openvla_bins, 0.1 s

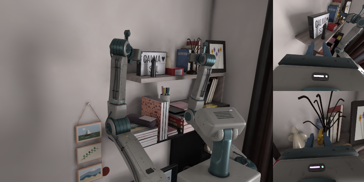R 374 -239 1391, -20 -28 94, 98 -2 20, 32. L -1 -164 1061, 32 10 94, 93 13 -34, 28. Camera 1985, 2 -98 -20

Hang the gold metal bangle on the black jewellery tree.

129 130 122 128 128 129 74 128 128 128 128 128 128 66
